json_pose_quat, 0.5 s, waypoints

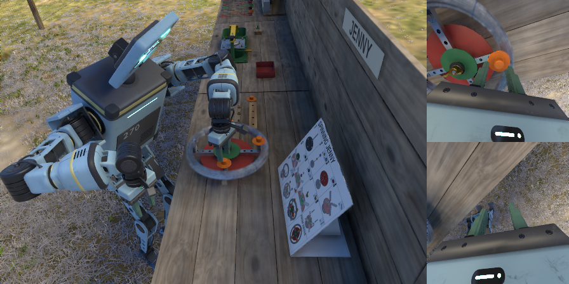R 476 -329 1046, 0 -1 -100, 0 -100 1, 46. L 542 22 1031, 0 -1 -100, 2 -100 1, 38. Base. Camera 1085 -701 1811, -49 61 -62, 81 58 -8
{"right": {"position": [0.476, -0.329, 1.046], "rotation": [0.004, 1.000, 0.001, 0.001], "gripper": 0.046}, "left": {"position": [0.542, 0.022, 1.031], "rotation": [0.003, 1.000, 0.008, 0.001], "gripper": 0.038}, "base": [0.000, 0.000, 0.000]}

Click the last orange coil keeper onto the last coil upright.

{"left": {"position": [0.502, 0.122, 1.066]}}
